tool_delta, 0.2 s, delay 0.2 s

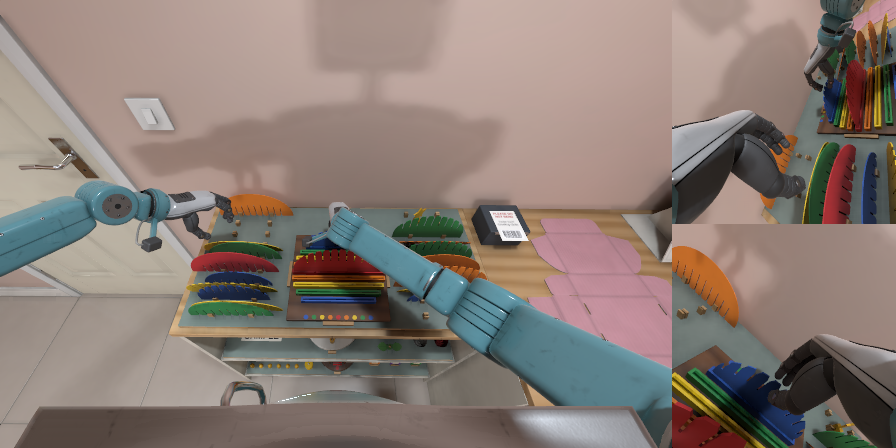R 2 607 452, -1 99 14, -3 -14 99, 18, tips 15 30 124, 21 63 125, 4 63 125. L -283 511 393, 9 99 10, -65 13 -75, 47, tips 15 -16 124, 21 -78 125, 4 -78 125. Base. Head 0 52. Camera 726, 0 79 61, 100 0 0

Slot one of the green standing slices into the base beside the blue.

R485502471501500501499t500500500i500500500m500500500 L500500500500500500501t500500500i500500500m500500500 E499500
